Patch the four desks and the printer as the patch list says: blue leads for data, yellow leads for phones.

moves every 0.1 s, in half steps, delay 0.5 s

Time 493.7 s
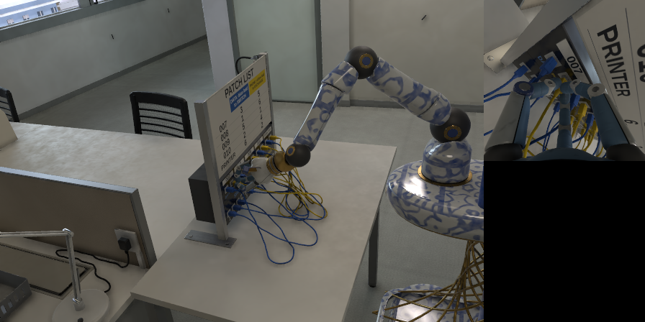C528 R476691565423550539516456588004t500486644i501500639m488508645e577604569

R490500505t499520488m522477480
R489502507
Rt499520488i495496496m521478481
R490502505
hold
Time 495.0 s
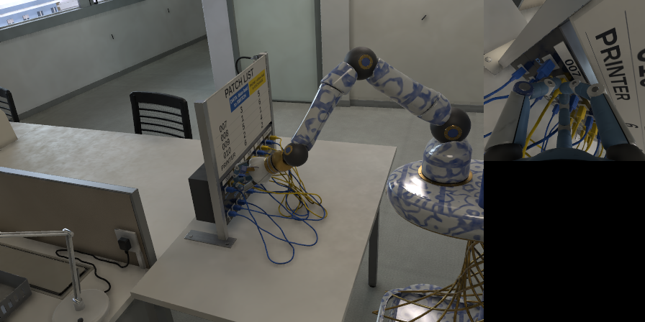C528 R475691565423550539516456588004t500486645i501500639m488507645e576605569

R527492487499500498500t500481500i521513506m485508500
R544486480497500495500t500479501i525516506m483510500
R561482472496500493500t500481501i524515504m483510500
R576476464496500493500t500484501i521513502m484509500
R590472458495498490500t500491501i515508501m489506501
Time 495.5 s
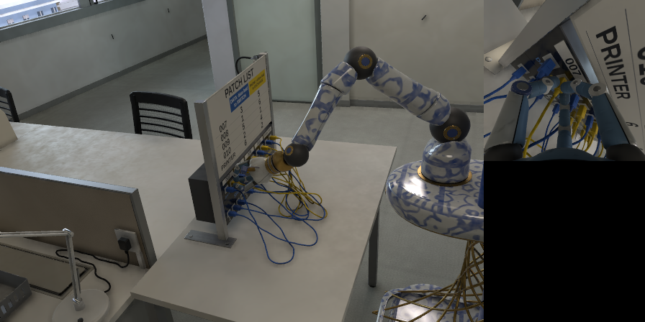C528 R476691565423550539516456588010t500482645i504501639m485509646e577604568

R600472453495494488500
R604472452495488488500t500499500i504502500
R596476458493484488500m499501500
R584480463494482486500
R563484471494484484500
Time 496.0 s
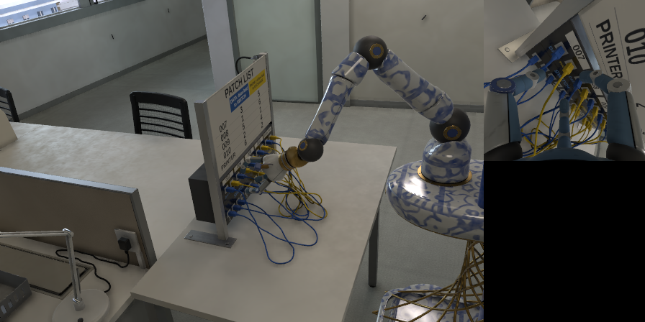C528 R489687559425554538514457589067t500456646i533519646m464520646e585595566

R542488479494488486500
R520494489495494490500
R507498498
hold
R500500500
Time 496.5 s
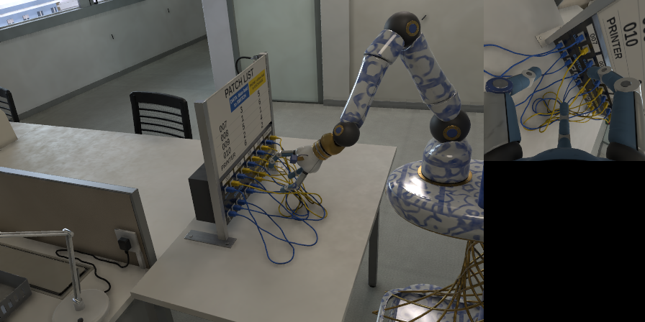C528 R515681547427563526499461592081t500451647i542524646m458524647e606581561

hold
hold
hold
hold
hold
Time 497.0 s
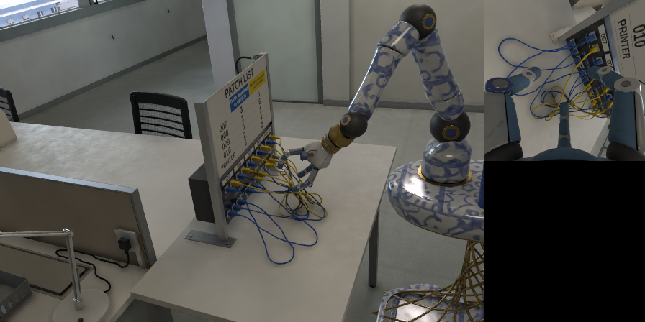C528 R521680544431569520491464593081t500451647i542524646m458524647e613578560

hold
hold
hold
hold
hold
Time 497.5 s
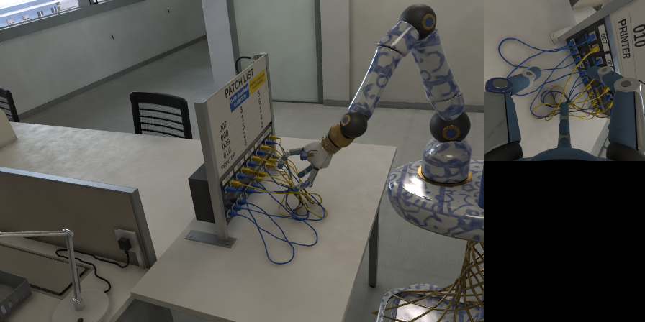C528 R521680544431569520491464593081t500451647i542524646m458524647e613578560

hold
hold
hold
hold
hold
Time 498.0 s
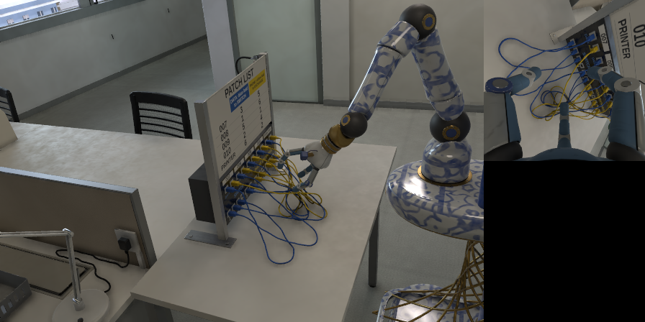C528 R521680544431569520491464593081t500451647i542524646m458524647e613578560

done
